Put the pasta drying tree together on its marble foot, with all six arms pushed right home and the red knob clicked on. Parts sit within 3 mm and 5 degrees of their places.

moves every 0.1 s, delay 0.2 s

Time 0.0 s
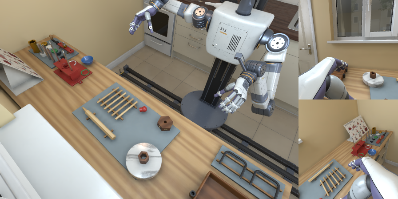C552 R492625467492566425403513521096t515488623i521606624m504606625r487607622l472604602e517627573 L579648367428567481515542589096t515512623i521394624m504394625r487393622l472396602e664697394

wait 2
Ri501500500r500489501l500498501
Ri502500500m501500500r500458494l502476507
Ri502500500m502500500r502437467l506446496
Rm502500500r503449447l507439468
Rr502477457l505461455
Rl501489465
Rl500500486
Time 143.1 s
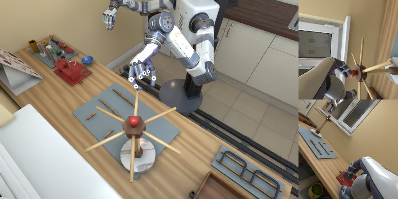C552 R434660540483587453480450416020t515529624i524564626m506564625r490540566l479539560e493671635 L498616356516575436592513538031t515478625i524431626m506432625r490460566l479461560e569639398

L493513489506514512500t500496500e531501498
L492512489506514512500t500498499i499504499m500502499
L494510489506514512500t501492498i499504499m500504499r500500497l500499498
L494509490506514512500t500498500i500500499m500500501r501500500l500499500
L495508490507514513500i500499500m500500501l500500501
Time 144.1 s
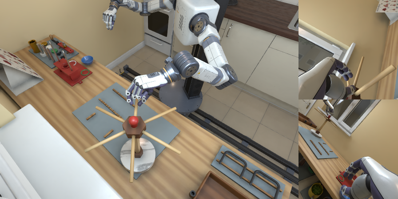C552 R434660540483586453480450416020t515529624i524564626m506564625r490540566l479539560e493671636 L490626348457581459588547501018t515470624i523437625m506437626r490460566l479461560e591643398

L509507500508510514500e492531508
L513508504507509514500e493533510
L515510507507508513500
L513511507506507511500
L508510505504505509500
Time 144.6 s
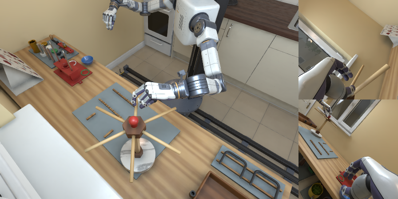C552 R434660540483587453480450416020t515529624i524564626m506564625r490540566l479539560e493670636 L494630348432571480573568494018t515470624i523437625m506437626r490460566l479461560e587659402

L503507503502502506500
L500504502501501502500
hold
hold
hold
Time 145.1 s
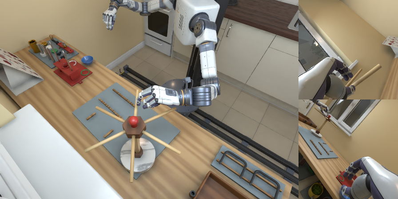C552 R434661540483587453480450416020t515529624i524564626m506564625r490540566l479539560e493670636 L496633351423563488564577494018t515470624i523437625m506437626r490460566l479461560e585669406

L494505498501499500500
L488510497
L486512497
L488510498501500500500
L493506499
hold
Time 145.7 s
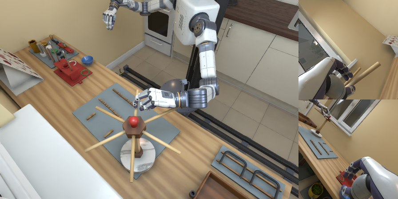C552 R434661540483587453480450416020t515529624i524564626m506564625r490540566l479539560e493670636 L492637350424563488564576495018t515470624i523437625m506437626r490460566l479461560e582670406

hold
Lt500494500i500504500m500506500
hold
Lt500494500i500505500m500506500
Lt500499500i500505500m500501499
Li500505500
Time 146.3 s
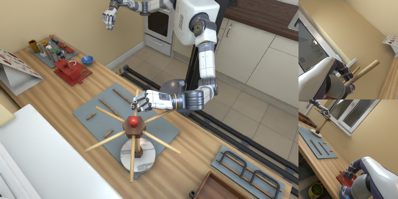C552 R434660540483587453480450416020t515529624i524564626m506564625r490540566l479539560e493670636 L491638350424564489564577496011t515466625i523439625m507441626r490460566l479461560e582670407

Lt500496499i500501500m500503499
Lt501490497i500501499m499505499r500499498l500500498
Lt501488497m499505499r500500497l501500497
Li499503498m500506498r500500497
Lt501491497i499504498r500500497l501499497
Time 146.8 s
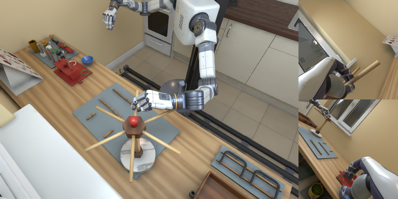C552 R434660540483587453480450416020t515529624i524564626m506564625r490540566l479539560e493670636 L491638350424563489564577496009t515466625i524442626m506442626r490460565l479461560e582670407

Lr500500497
Lr500500497l500500498
Lm499506497r500500497l500500498
hold
L499500500500499500500i499503499r500499498l500499498
